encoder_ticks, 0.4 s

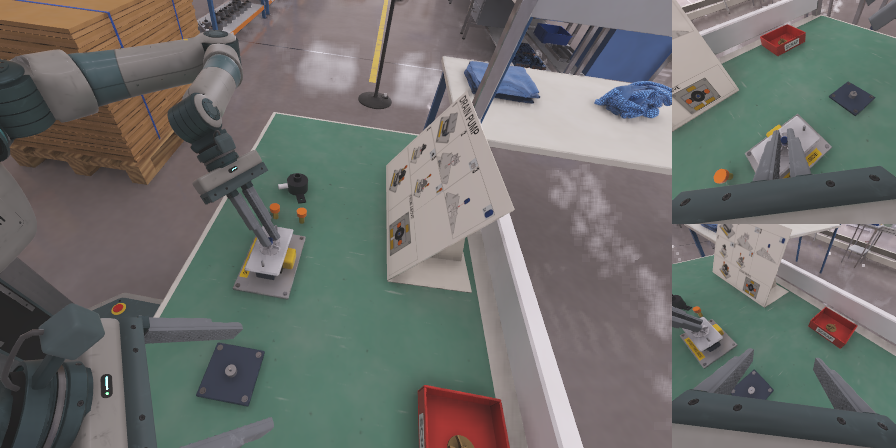R joints 83 45 -66 127 -114 76 45, 619 -99 187, 57 42 -71, 59 -81 0, 110. L joints 85 60 -84 140 -123 66 54, 557 182 92, 57 -35 -74, -52 -85 0, 13. Torso joints 569. Base. Camera 714 -188 590, -4 66 -75, 98 16 8
2996,2554,1302,3492,753,2916,2559,110,3017,2735,1095,3635,651,2797,2662,13,569,0,0,2048

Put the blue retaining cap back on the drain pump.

2996,2554,1302,3492,753,2915,2558,110,3015,2738,1097,3639,642,2795,2664,30,569,0,0,2048
